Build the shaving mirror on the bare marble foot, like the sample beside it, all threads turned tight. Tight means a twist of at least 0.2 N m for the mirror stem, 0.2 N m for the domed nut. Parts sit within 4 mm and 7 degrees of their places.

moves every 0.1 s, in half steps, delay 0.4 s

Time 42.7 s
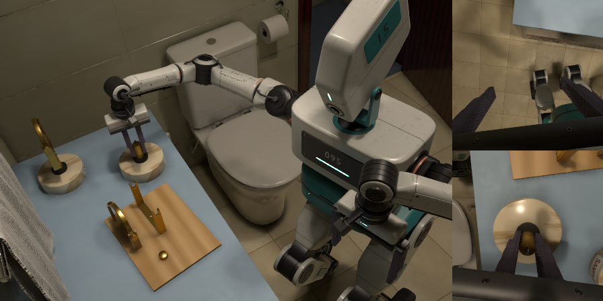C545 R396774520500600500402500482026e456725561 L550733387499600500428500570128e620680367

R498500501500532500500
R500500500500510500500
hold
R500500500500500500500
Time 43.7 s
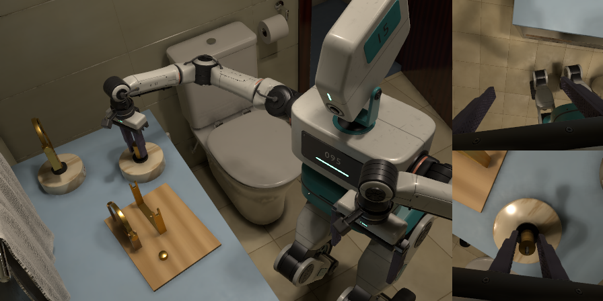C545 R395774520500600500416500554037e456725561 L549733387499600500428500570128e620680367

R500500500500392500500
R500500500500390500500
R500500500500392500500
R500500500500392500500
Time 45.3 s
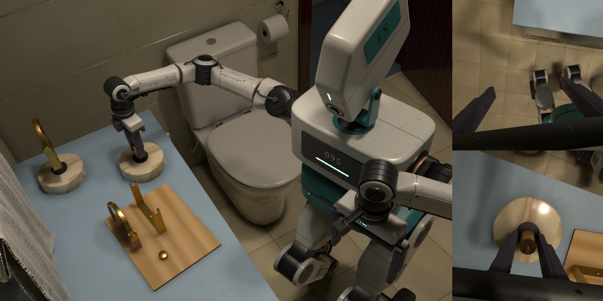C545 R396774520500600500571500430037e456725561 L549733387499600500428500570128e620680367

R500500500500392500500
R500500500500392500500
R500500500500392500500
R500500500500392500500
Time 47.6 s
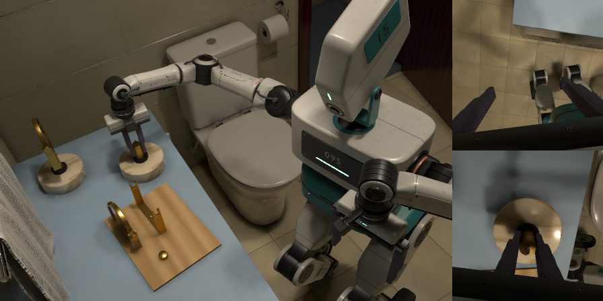C545 R396774520500600500594500534027e456725561 L549733387499600500428500570128e620680367

R499500498500610500500
R497500499500610500500
R497500499500610500500
R497500499500610500500
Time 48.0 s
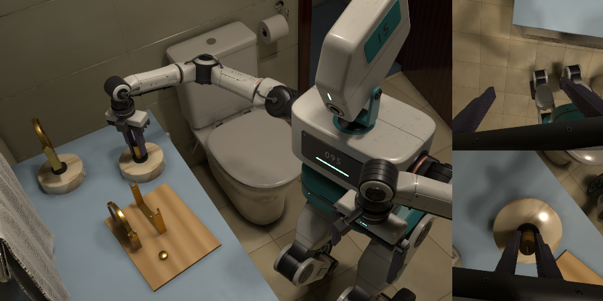C545 R396774520500600500583500444027e456725561 L549733387499600500428500570128e620680367

R497500499500610500500
R497500499500610500500
R497500499500612500500
R497500499500612500500
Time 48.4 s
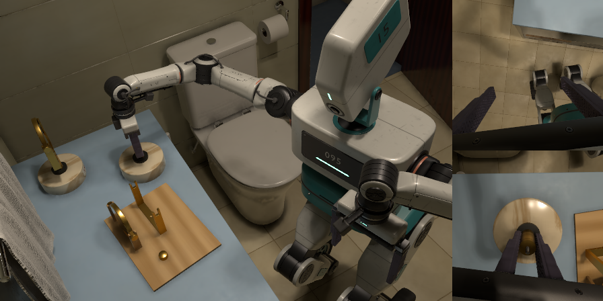C545 R396774520500600500524500403027e456725561 L550733387499600500428500570128e620680367

R497500499500610500500
R497500499500610500500
R497500499500612500500
R497500499500614500500
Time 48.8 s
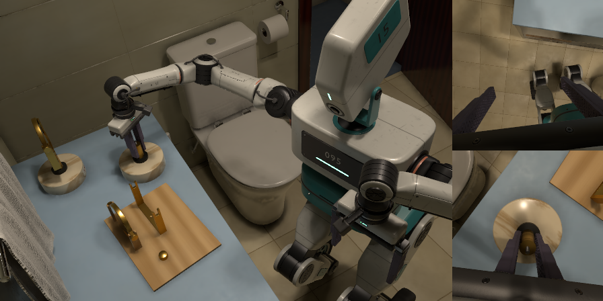C545 R396774520500600500444500417027e456725561 L550733387499600500428500570128e620680367

R499500498500614500500
R499500498500606500500
R498500501500566500500
R498500501500524500500
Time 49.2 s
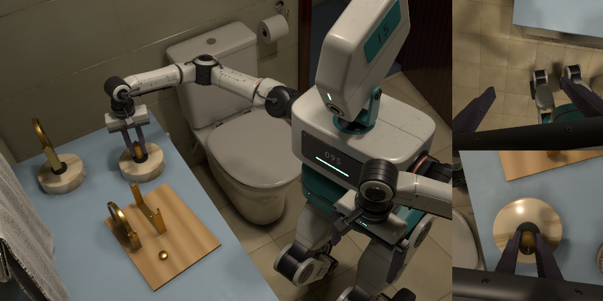C545 R396774520500600500400500495027e456726561 L550733387499600500428500570128e620680367

hold
hold
R498500501500504500511
hold
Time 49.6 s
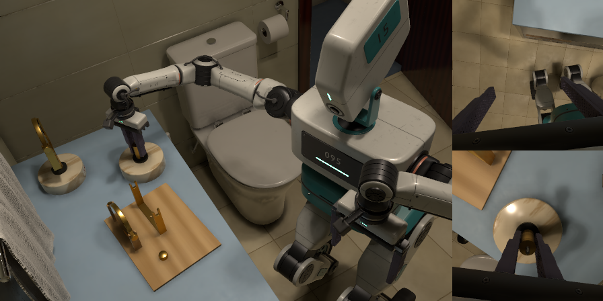C545 R396774520500600500414500552027e456726561 L549733387499600500428500570128e620680367

R498500501500502500500
hold
hold
hold
R502498499
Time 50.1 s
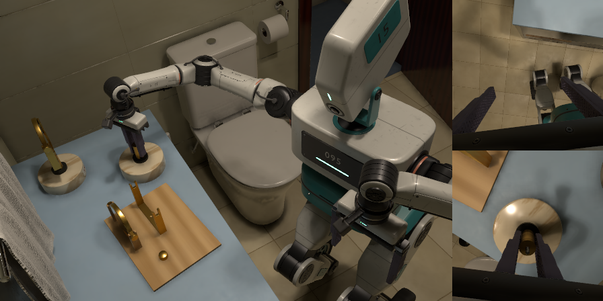C545 R396774520500600500415500553026e456726561 L550733387499600500428500570128e620680367

R503480501
R502462499e491504491
R500460496500498500500e487506486
R498468492500496500500e488508484
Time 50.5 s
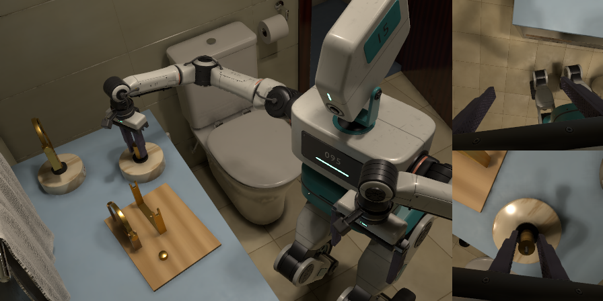C545 R395774520500600500416500554038e456726561 L549733387499600500428500570128e620680367

R498472490500494500500e485504483
R498474490500494500500e489490485 Le500500500
R498474490500494500500e493478490 Le500500500
R499472489500494500500e494474492 Le500500500
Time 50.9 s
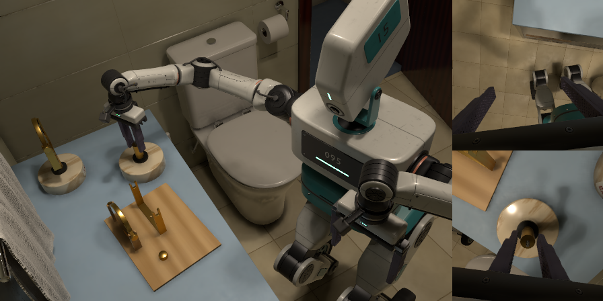C545 R396767520500600500415500553038e454727559 L549733387499600500428500570128e620680367

R497472484500490500505e492472488 Le500500500
R493470457500476500500e484472470
R490468430500462500500e475468452
R491476409500450500500e470468441
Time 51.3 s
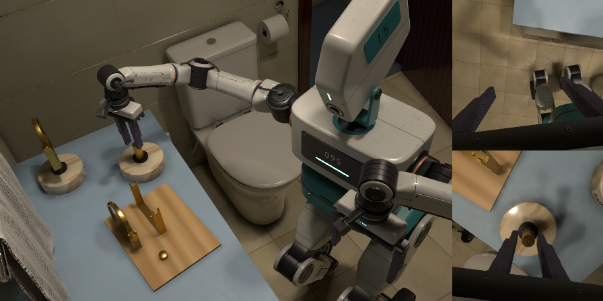C545 R395760517500600500412500548038e452724555 L549733387499600500428500570128e620680367

R495486399501440502500e473474437
R508496393501436502500e476486438
R524498394498434501500e478492444
R542498401498436501500
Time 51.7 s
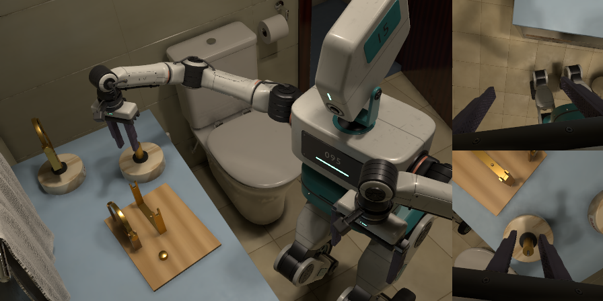C545 R393754503501600500403501523043e447717546 L549733387500600500428500570128e620680367

R555498409498438501500
R557506418500442500500e495486471
R553516429499450498500
R538526454499468498500
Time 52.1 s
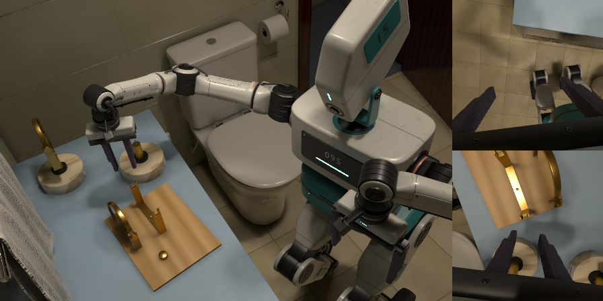C545 R398753480500600500404500473043e442714534 L549733387499600500428500570128e620679367

R519538478499486498500
R504530494
R499512498498500501500
hold
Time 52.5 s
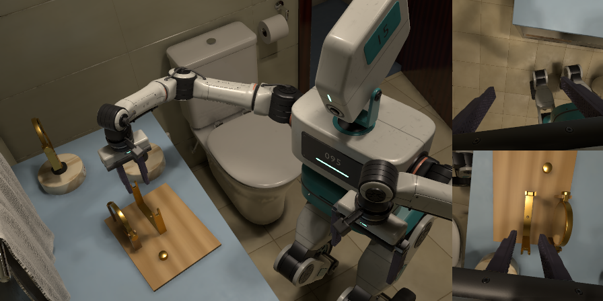C545 R409756465500600501420500440043e441713528 L550733387499600500428500570128e620680367

R501500502500500500500
hold
R500512500
R500528500
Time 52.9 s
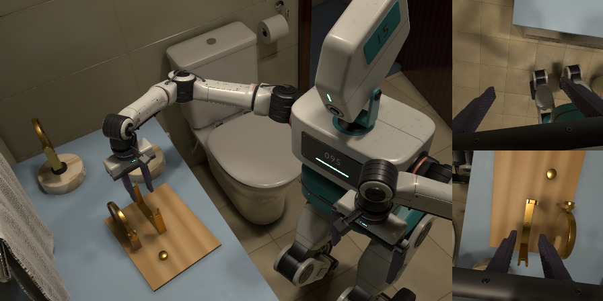C545 R410760464499600500421500439043e441715529 L549733387499600500428500570128e620680367

R500546500
R500556500
R500562500
R500562500
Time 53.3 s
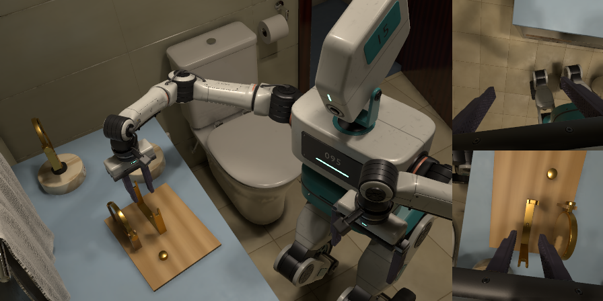C545 R410762464500600500421500439043e441715529 L549733387499600500428500570128e620680367

R500560500
R500560500
R500554500
R500542500
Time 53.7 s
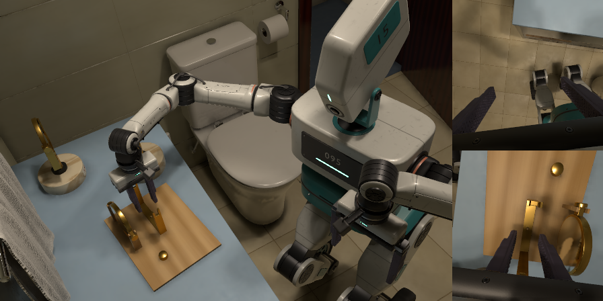C545 R410774464500600500421500439043e441719531 L549733387499600500428500570128e620680367

R499524498
R500508500
hold
R500500500
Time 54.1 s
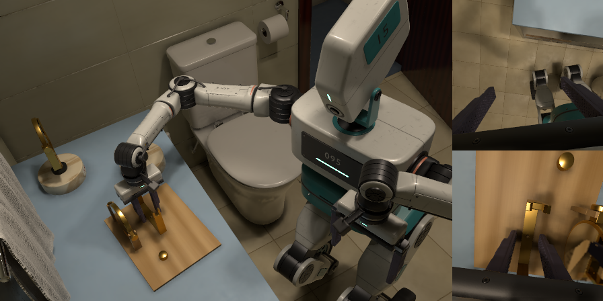C545 R410788464500600500421500439043e441724532 L549733387499600500428500570128e620680367

R499500498500500500460
R500500500500500500460
R500500500500500500460
hold
R500500500500500500461
hold
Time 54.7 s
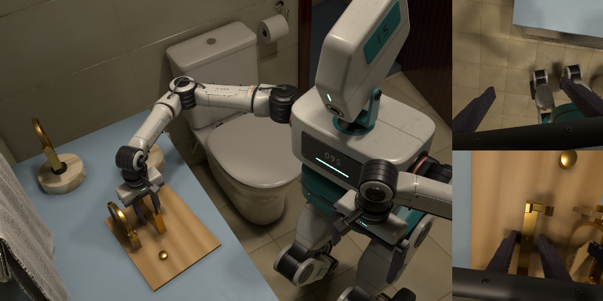C545 R410789464500600500421500439043e441724532 L549733387499600500428500570128e620680367

hold
R500486500
R500468500
R494446507e502478504
R485430520500502500500
